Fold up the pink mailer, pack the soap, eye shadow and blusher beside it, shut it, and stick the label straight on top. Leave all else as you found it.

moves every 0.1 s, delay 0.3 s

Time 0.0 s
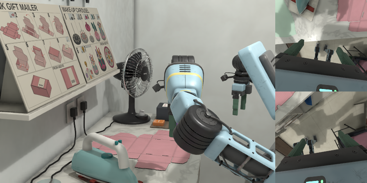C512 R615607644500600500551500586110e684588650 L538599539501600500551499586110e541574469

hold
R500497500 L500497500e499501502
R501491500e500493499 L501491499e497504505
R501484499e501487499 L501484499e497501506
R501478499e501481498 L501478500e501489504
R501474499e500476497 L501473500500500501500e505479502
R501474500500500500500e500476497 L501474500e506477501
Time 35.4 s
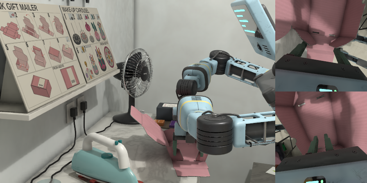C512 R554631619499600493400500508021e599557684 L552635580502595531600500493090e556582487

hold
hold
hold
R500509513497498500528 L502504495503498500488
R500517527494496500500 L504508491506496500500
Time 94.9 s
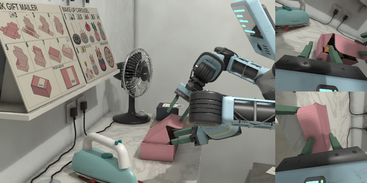C512 R540606615446584497417447519051e603553687 L537619582412537531525482595054e553568502

L468500507498507478500
L467500508497506479500e499491507
L468499507498505478500e494504512
L469500507498505478500e489517518
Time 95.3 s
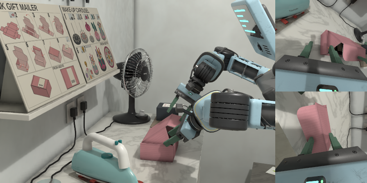C512 R541606615446584497417447519051e603553687 L531617574436562546533468589054e562562475

L471500509498506478500e487519524
L475504515498506480500
L478506523499505483500
L480507526499504484500
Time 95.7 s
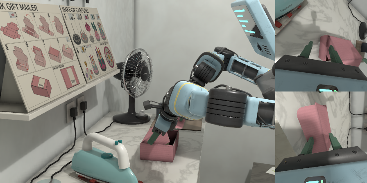C512 R541606615446584497417447519052e603553687 L515617577466581548528460587054e559563480

L484507523500503487500
L488506520500502491500
L490506518500502493500
L491506518500502493500
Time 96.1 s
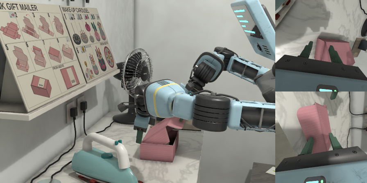C512 R541606615446584497417447519052e603553687 L505619586493588548523455586054e553570497

L490506518500501492500
L494508522501501493500
L505515535502501497500
L515523546503501500500
